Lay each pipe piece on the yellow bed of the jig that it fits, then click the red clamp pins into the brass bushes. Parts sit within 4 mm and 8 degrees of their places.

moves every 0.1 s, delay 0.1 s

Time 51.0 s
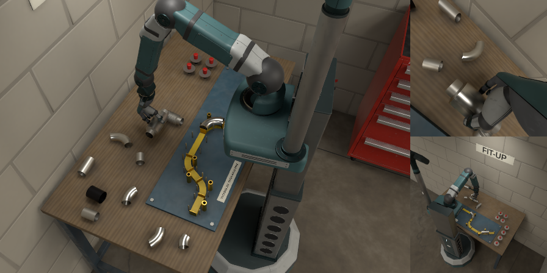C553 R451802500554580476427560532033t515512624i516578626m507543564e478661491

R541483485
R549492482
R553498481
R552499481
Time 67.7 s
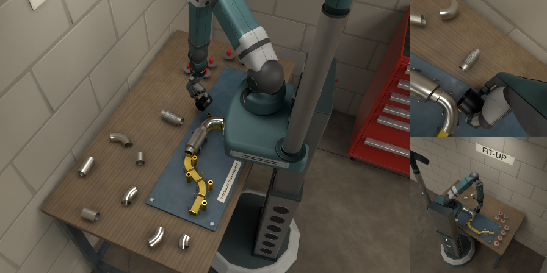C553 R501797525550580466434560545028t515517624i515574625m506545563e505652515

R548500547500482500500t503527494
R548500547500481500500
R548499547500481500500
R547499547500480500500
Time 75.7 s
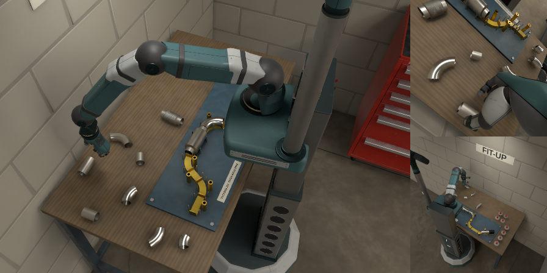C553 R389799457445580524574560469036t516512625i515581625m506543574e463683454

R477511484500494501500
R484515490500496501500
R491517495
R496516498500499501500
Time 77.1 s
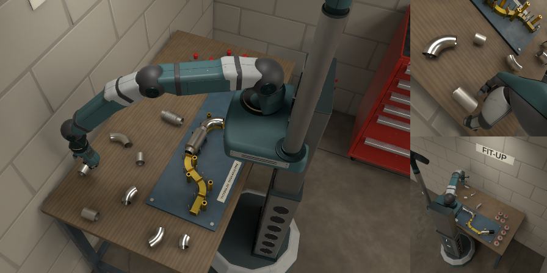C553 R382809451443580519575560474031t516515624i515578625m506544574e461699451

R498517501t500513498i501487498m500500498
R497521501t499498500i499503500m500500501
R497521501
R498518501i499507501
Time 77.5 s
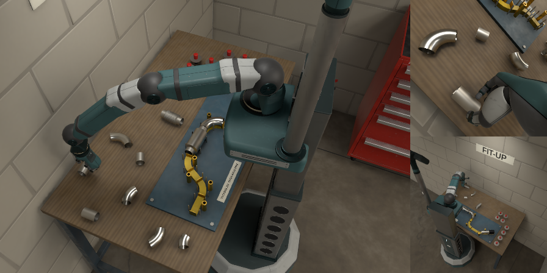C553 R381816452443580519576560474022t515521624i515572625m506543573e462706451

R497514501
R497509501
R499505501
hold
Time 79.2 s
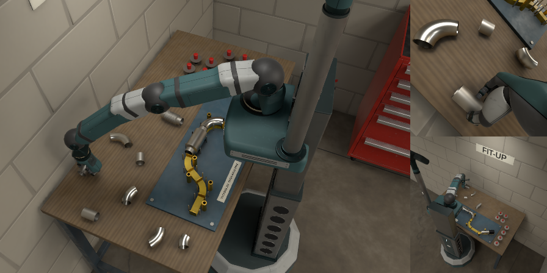C553 R380822452443580519576560474018t515523624i516569625m506544572e463718452

R500501500m500500497
R500498500m500500497
R499492500m500500497
R499479500500501500500
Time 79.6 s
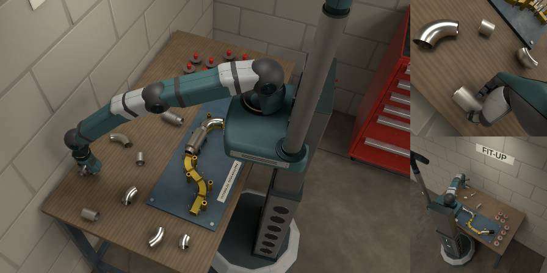C553 R380822452443580519576560474018t515524624i515569625m506544569e463717452

R501466500i504476492m500500497
R505456498500503500500
R510456496500508500500t502525492m500500497
R519464492500516499500
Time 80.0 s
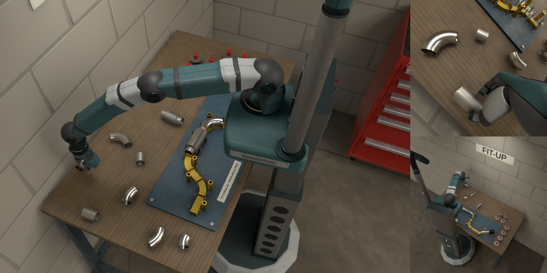C553 R381808452443580521574561472017t515524624i516569625m506544565e462696451

R528475489500524499500
R537487485500533500500m500501499
R543495482500538500500
R547499481500541499500
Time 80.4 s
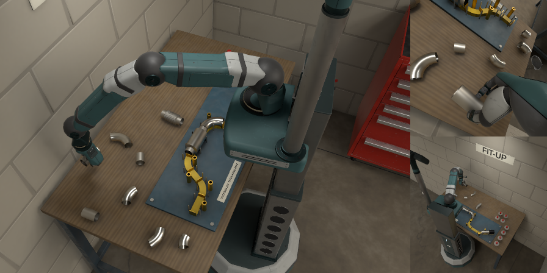C553 R394799447455580541558561446017t515524624i516569625m506544563e465679447

R547500482500542499500
R546500483500542500500
R545500483500542500500
R545500484500542499500
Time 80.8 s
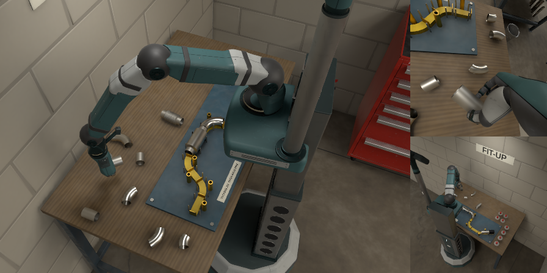C553 R415799441485580558518560422018t515524624i516569625m506545563e469670442

R545500485500542499500
R545500485500542500500
R545499485500542500500
R546499486500542500500
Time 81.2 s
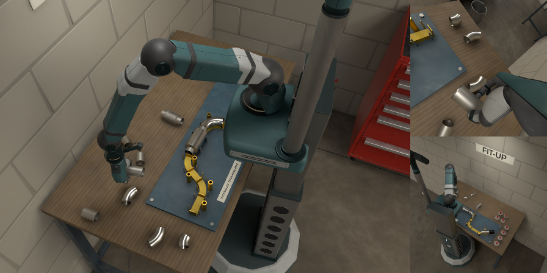C553 R435799434521580556471560425018t515524624i516569625m506545563e473663438

R546500487500542499500t504525493
R547500488500543499500
R547500487500543500500
R548499487500542500500
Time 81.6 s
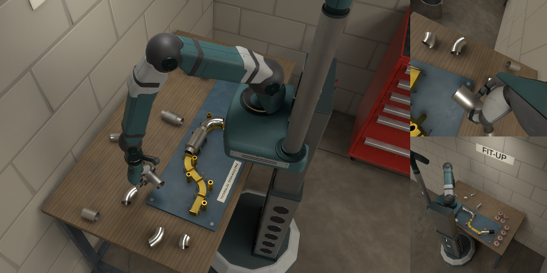C553 R455799428549580534434560455018t516524624i516569625m506545563e477656435

R550500487500542499500
R551500488500541499500
R551500488500539500500
R546500489500534500500
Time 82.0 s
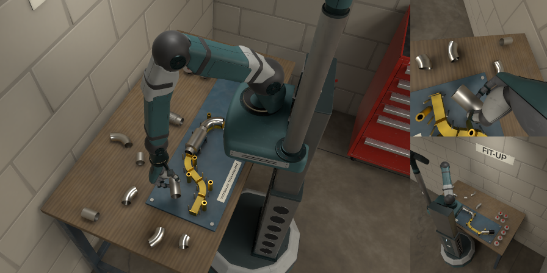C553 R477799421560580501420560499018t516524624i516569625m506545563e483652430

R540502490500529500500
R529506492500521499500
R520510495500514499500
R512512497500508499500
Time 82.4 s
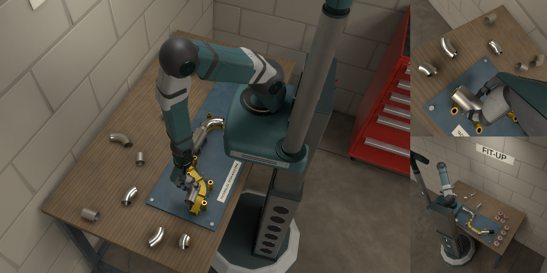C553 R491801416556580479425560528018t516524624i516569625m506545563e485654422

R506511499
R502508500
R500504500
hold
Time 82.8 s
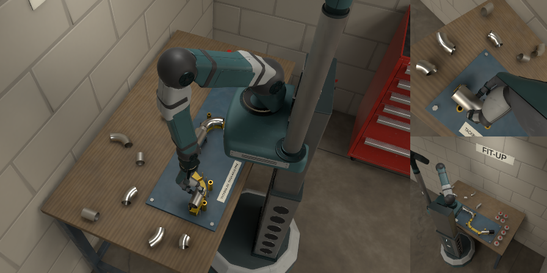C553 R494805416556580477427560532018t516524624i516569625m506545563e484657420

hold
hold
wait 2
R500502500
R499505500
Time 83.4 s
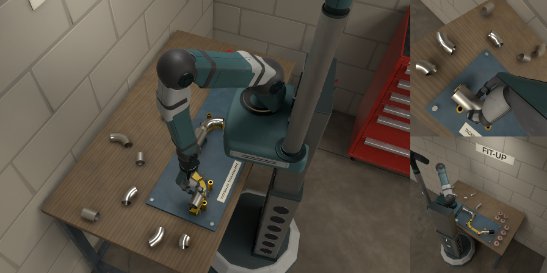C553 R494805416556580477427560532018t516524624i516569625m506545563e484657420

R499510500500501500500
R499513501
R500515501
R500515500
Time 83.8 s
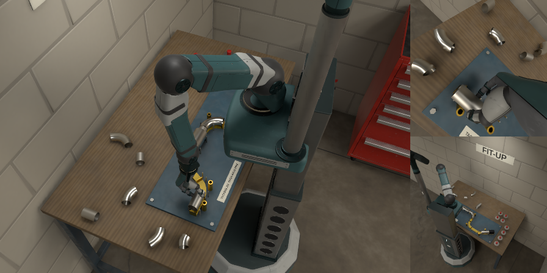C553 R493810416556580476427560532018t516524624i516569625m506545563e481663419

R500514500
R500511500
R500507500
R500504500
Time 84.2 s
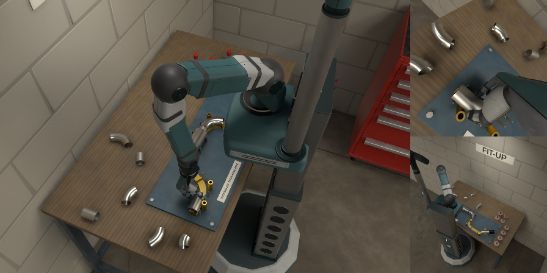C553 R493815416556580476427561532018t516524624i516569625m506545563e479668418

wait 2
Rt502513497i501487497
Rt500501500i500500501
R499501500t500498500i500502500
R498501500t500496500i500504500
Rt500494499i500506499m500499503
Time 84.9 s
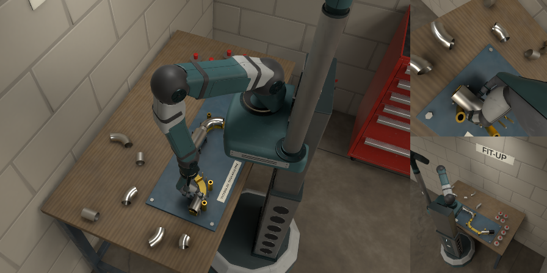C553 R493815416555580476427560532022t515521625i516571626m506545563e479668418

Ri499504500m500500506
Rt500498500m500500506
Rm500500506
R501499501t500501501m500500505
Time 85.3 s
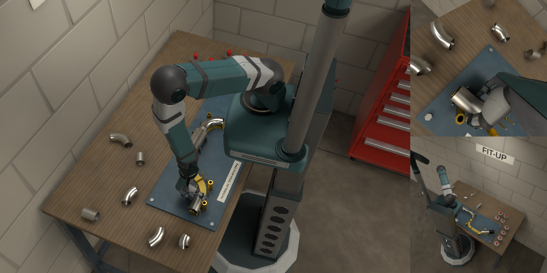C553 R493815416555580476427560532028t515517624i515575625m506544569e479668418

R500496501t500501500m500499504
R500491500m500500503
R500480500
R500470500500501500500
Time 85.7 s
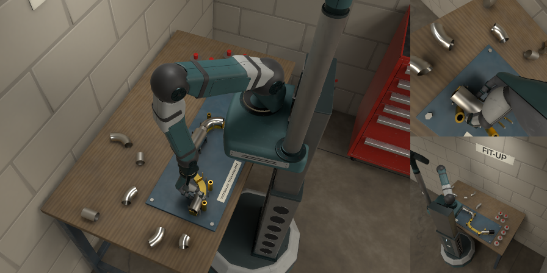C553 R493813416555580476427560532027t515518624i515575626m506544574e480664419

R495467500500503500500
R489470500500507500500
R476480499500514500500
R464490498500521500500
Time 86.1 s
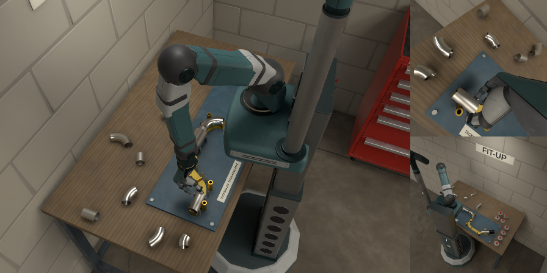C553 R490800415553580472429560537027t515518624i515575626m506544574e485652424

R451497497500528500500
R442499497500532500500
R437500496500533500500
R436501496500533500500
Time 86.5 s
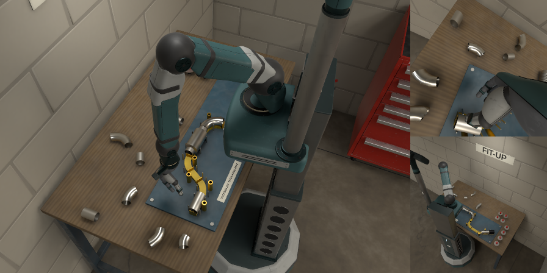C553 R468799414538580453450560562027t515518624i515575626m506544574e481654430

R435501495500533500500
R435500494500532500500
R435499494500531501500
R436500494500530501500
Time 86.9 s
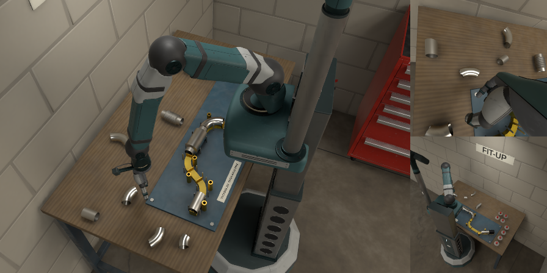C553 R440799411513580441484560578027t515518624i515575626m506544574e476661433

R438500494500529501500
R441501494500528501500
R449502494500524501500
R458505495500520500500
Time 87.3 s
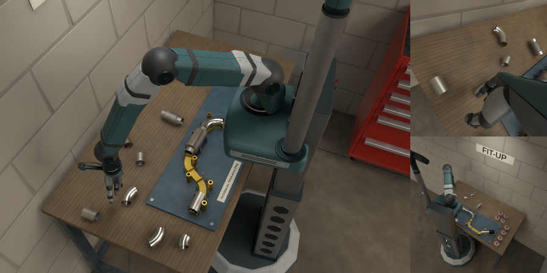C553 R414799408489580441516560578027t515518624i515575626m506544574e470672433

R469510496500514501500
R479515498500509501500
R489517499500505501500
R495517500
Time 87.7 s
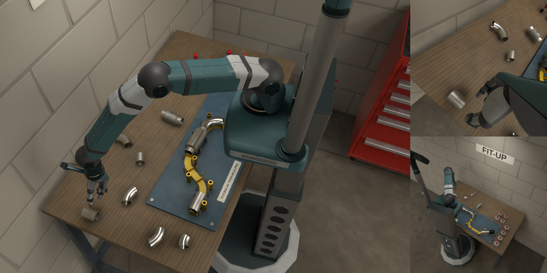C553 R402803407479580444529560575027t515518624i515575626m506544574e468681433

R499512500500501500500
R499506500
R500502500
hold
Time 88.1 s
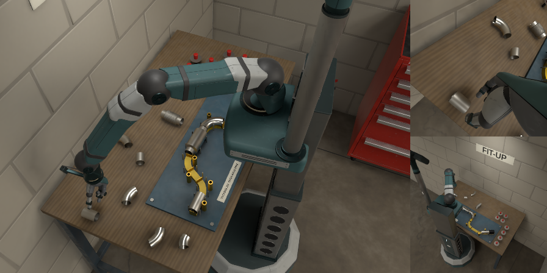C553 R401808407477580445531560574027t515518624i515575626m506544574e467686432

hold
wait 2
R500500499t500499500i500502500
R499500498
R499500496
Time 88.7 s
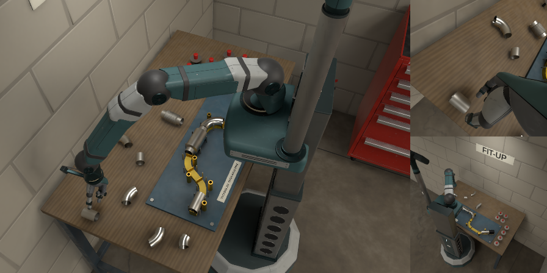C553 R401808407477580445531560574028t515517624i515576626m506544574e467686432

R498500494500499500500t500499500
R499500493
R499500494500499500500
R499500496
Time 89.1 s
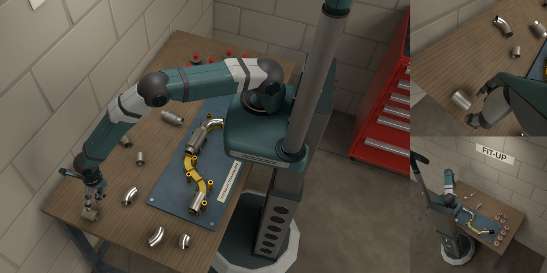C553 R400808404478580444531560574029t515517624i515577626m506544574e467688431

R499500498
hold
hold
hold
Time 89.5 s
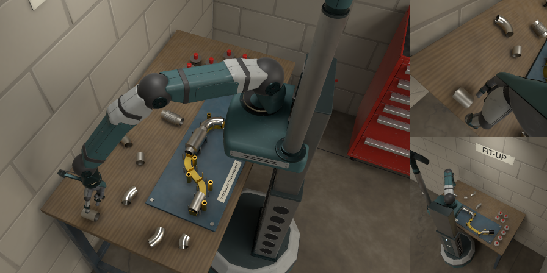C553 R400808404478580444530560574029t515516624i515577626m506544574e467688431

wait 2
R501502502
R501506503
R500512501
R499517498500499500500
R499520497
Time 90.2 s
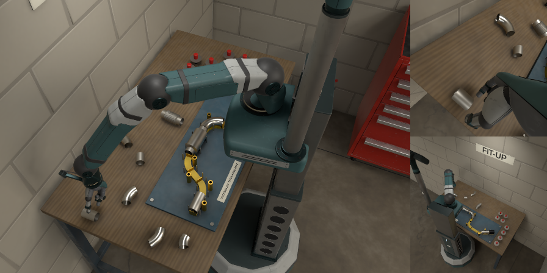C553 R400812404478580444530560574029t515516624i515577626m506544574e466692431

R499520498
R499518498
R499515497
R499509498
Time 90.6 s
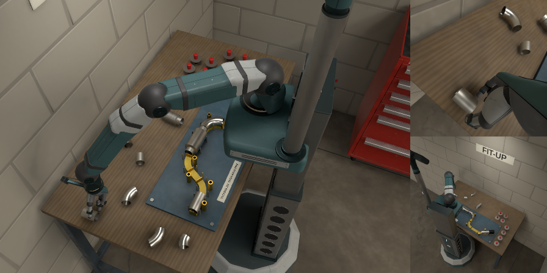C553 R400819403479580444530560575029t515516624i515577626m506544574e466698430

R500504499
R500502500
hold
hold
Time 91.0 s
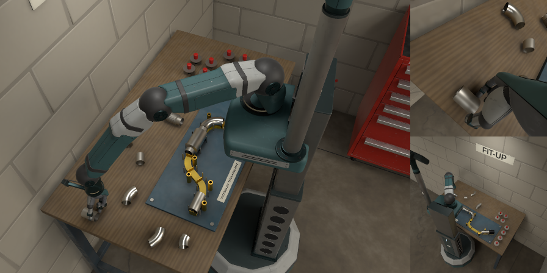C553 R399821402478580444530560574028t515516624i515576625m506544574e466701430

R500502499t500505500i499496500
R500503500i500496500
R500504500t500505500i500495500
R500503500t500504500i500496500
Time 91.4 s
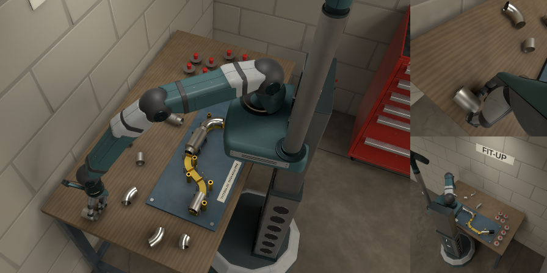C553 R399822402479580444530560574022t515520624i515571625m506544574e466702430

Rt500499500i500499500
Rt501509499i501493499m500500499
Rt501519496i502484496m500500497
Rt502527492i503477492
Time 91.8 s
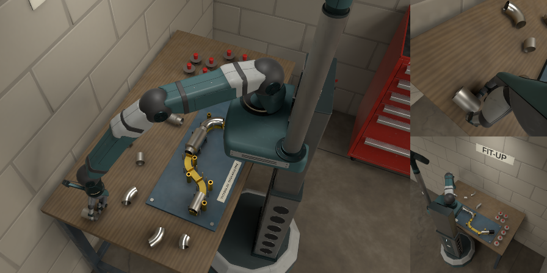C553 R399822402478580444530560574020t515521624i516568625m506544573e466702430

Rm500500497
Rt502527492i503476492m500500497
R500497500m500500497
R500492500m500500497
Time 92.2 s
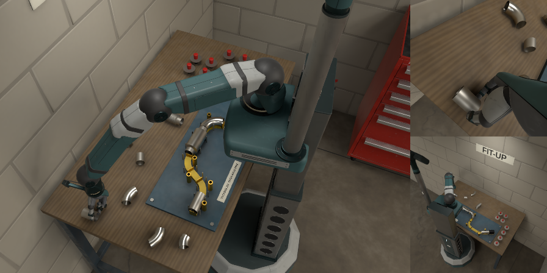C553 R399822402478580444530560574018t515523624i515568625m507544569e466702430

R500479499m500500497
R501467500500499500500
R503457502500496500500m500500497
R508457506500493500500
